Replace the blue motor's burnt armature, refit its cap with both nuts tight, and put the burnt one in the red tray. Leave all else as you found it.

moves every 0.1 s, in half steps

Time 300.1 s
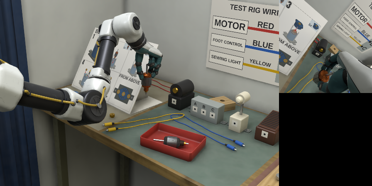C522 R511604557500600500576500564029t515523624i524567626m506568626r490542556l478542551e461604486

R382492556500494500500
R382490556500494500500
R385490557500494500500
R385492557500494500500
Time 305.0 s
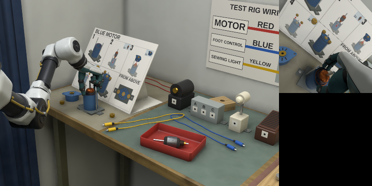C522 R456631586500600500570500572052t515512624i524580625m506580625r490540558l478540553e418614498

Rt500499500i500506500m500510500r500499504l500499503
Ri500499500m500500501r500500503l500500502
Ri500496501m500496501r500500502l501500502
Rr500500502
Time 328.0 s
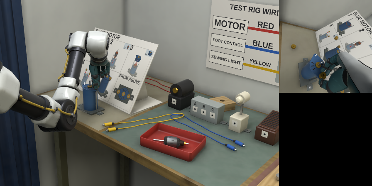C522 R462622580500600500495500600015t515530624i524560626m506560625r490540566l479539559e441613492

R496496498500594500500t500511498i499498499m500498499r500500498l500500499
R496496498500622500500t501513497i499497498m500496498r500500497l500500497
R497496499500626500500t503512497i499496498m500495498
R497496499500630500500t503512497i499494498m500495498r500500497
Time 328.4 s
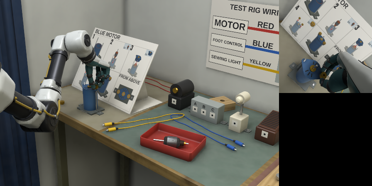C522 R462622579499600500565501576012t514533624i524561625m506560625r490540563l479539557e427616495

R499496498499628498500t503513496m500494498r500500497l501501498
R498496501499626498500t503513496m500495498l501501498
R498494501499622498500r500500497l501501498
R499494498499604498500l500500498
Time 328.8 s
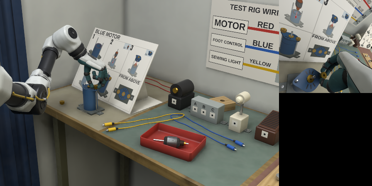C522 R462622579499600500600501507012t514533624i524560625m506559625r490540560l479540554e418605504

R499494498499588498500t504514496r500501497l500500498
R500496500499574498500
R499494498499562498500t502508498i499497499m500497499r500500499
R499494498500538500500t500501500i500499500m500499500r500499501l500500501
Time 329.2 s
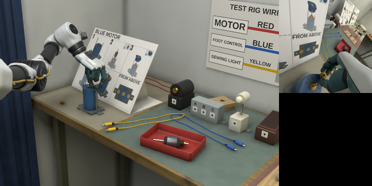C522 R462622580500600500593500463012t514533624i524561625m506560625r490541558l479540553e417589512

R501494497500508500500t500498500i500502500m500502500
R499496498500472500500t500496500i500504500m500504500
R499496498500446500500
R498496497500432500500
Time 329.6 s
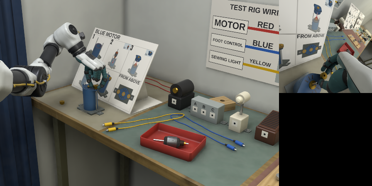C522 R462622580499600500598501481020t514529624i524564625m506564625r491540559l479540554e417593510

R500496496500418500500t501499500m500501500r500500502l500500502
R498496497500402500500m500501500
R498496497502384499500
R498494497502376499500m500501500r500500502l500500502
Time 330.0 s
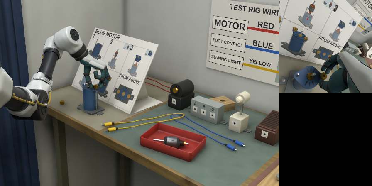C522 R462622580499600500589501545021t515528624i524565625m506565625r491540561l478540556e419609502

R498496497502372499500
R499496498500372500500r500500502
R497496499500372500500t500506500i500495500m500495500r499500504l501499503
R497494499500372500500
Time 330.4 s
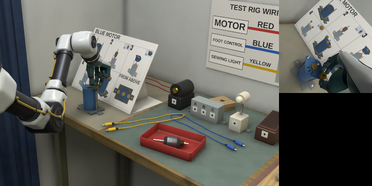C522 R462622579500600499527501596017t515530625i524563625m506563625r490540565l479540558e431616494

R496494498503396501500i500495500m500495500
R499494498503442501500t500500499i500495500m500495500
R499496498501506502500i500499500m500498500
R497496499498566501500t500507498i499497499m500498499r500501499
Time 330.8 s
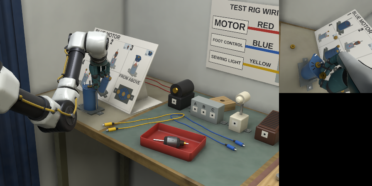C522 R462622580500600500500500600015t515530624i524560626m506559626r490540566l479539560e441614492

R496496498498608501500t501513497i499495498m500498498r500500497l500500498
R496496498500626500500t502517496i499493498m500496498
R497496499500630500500t503515496i499494498m500495498r500500497l501500497
R497496499499630498500m500494497r500500497
